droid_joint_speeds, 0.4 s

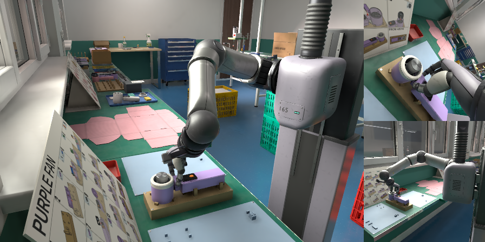R joints 111 4 47 70 109 96 -28, 529 -72 79, -1 0 -100, -18 -98 0, 14, tips 16 22 104, 12 58 105, 5 37 53, -8 36 46. Torso joints 663. Base. Camera 879 379 448, -59 -73 -35, -78 63 1

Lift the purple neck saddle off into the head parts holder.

[0.00, 0.00, 0.00, -0.01, 0.02, 0.02, 0.02, 0.99, -0.004, -0.001, 0.001, 0.000, 0.000, 0.000, 0.000, 0.000, 0.000, 0.000, 0.000, 0.000, 0.000, 0.000, 0.000, 0.000]
